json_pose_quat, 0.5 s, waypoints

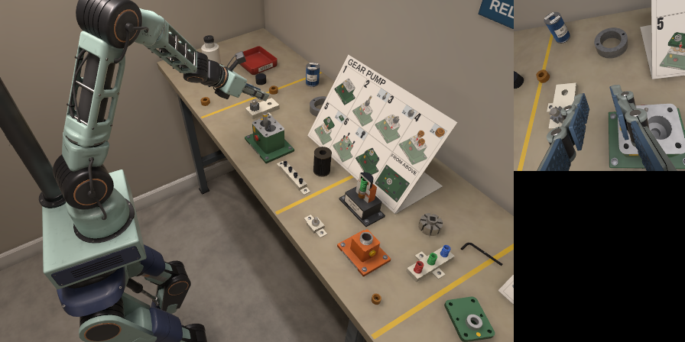R 567 299 1038, 71 25 -66, 32 -95 -1, 32. Base. Camera 200 -762 1805, 21 67 -71, 93 -36 -6
{"arm": {"position": [0.567, 0.299, 1.038], "rotation": [0.070, -0.900, -0.147, -0.405], "gripper": 0.032}, "base": [0.000, 0.000, 0.000]}

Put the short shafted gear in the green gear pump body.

{"arm": {"position": [0.585, 0.394, 1.026], "rotation": [0.116, -0.884, -0.293, -0.344]}}
